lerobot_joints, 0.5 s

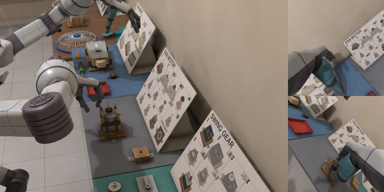R joints 144 31 -99 135 60 -80 76, 571 50 121, 15 -15 -98, 86 50 5, 17, tips 21 30 153, 23 80 154, 9 55 93. L joints 119 66 -47 108 75 -97 34, 709 398 321, 0 0 -100, -100 0 0, 119, tips 22 14 152, 30 -130 154, 6 -130 154. Torso joints 291. Camera 737 -1276 1004, 3 84 -54, 100 -5 -2
{"right_j1.pos": 144.1, "right_j2.pos": 31.0, "right_j3.pos": -98.5, "right_j4.pos": 135.2, "right_j5.pos": 59.8, "right_j6.pos": -79.6, "right_j7.pos": 75.9, "right_grip.pos": 15, "right_thumb_x.pos": 21.3, "right_thumb_y.pos": 29.7, "right_thumb_z.pos": 153.1, "right_index_x.pos": 23.2, "right_index_y.pos": 80.4, "right_index_z.pos": 153.6, "right_middle_x.pos": 8.8, "right_middle_y.pos": 54.5, "right_middle_z.pos": 92.8, "left_j1.pos": 119.2, "left_j2.pos": 66.1, "left_j3.pos": -46.7, "left_j4.pos": 107.9, "left_j5.pos": 75.2, "left_j6.pos": -97.1, "left_j7.pos": 34.5, "left_grip.pos": 100, "left_thumb_x.pos": 21.5, "left_thumb_y.pos": 13.7, "left_thumb_z.pos": 151.9, "left_index_x.pos": 29.9, "left_index_y.pos": -129.6, "left_index_z.pos": 153.6, "left_middle_x.pos": 5.8, "left_middle_y.pos": -130.1, "left_middle_z.pos": 154.5, "t1.pos": 290.5}

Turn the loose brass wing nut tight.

{"right_j1.pos": 144.0, "right_j2.pos": 33.3, "right_j3.pos": -99.2, "right_j4.pos": 133.8, "right_j5.pos": 59.5, "right_j6.pos": -77.3, "right_j7.pos": 72.7, "right_grip.pos": 18, "right_thumb_x.pos": 21.4, "right_thumb_y.pos": 29.1, "right_thumb_z.pos": 153.1, "right_index_x.pos": 22.0, "right_index_y.pos": 88.0, "right_index_z.pos": 155.2, "right_middle_x.pos": 8.8, "right_middle_y.pos": 54.2, "right_middle_z.pos": 92.7, "left_j1.pos": 119.2, "left_j2.pos": 66.0, "left_j3.pos": -46.7, "left_j4.pos": 107.9, "left_j5.pos": 75.2, "left_j6.pos": -97.2, "left_j7.pos": 34.5, "left_grip.pos": 100, "left_thumb_x.pos": 21.5, "left_thumb_y.pos": 13.7, "left_thumb_z.pos": 151.9, "left_index_x.pos": 29.9, "left_index_y.pos": -129.6, "left_index_z.pos": 153.6, "left_middle_x.pos": 5.8, "left_middle_y.pos": -130.1, "left_middle_z.pos": 154.5, "t1.pos": 290.4}
